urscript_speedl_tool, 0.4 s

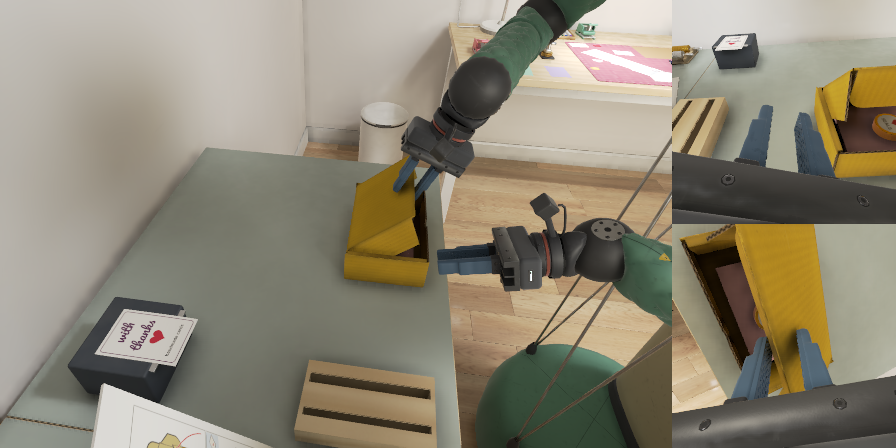R 137 437 606, -38 92 5, -91 -39 13, 26. L 173 445 433, -96 26 13, 20 28 94, 23. Base. Camera 1328, 1 65 76, 100 -2 0

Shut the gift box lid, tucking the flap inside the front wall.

speedl(in_tool([0.001, -0.043, 0.030, -0.43, 0.00, 0.00]), a=5) # right
rq_move(198) # right
speedl(in_tool([-0.016, -0.150, -0.005, -0.06, -0.04, 0.68]), a=5) # left
rq_move(201) # left
set_base([0.000, 0.000, 0.000])
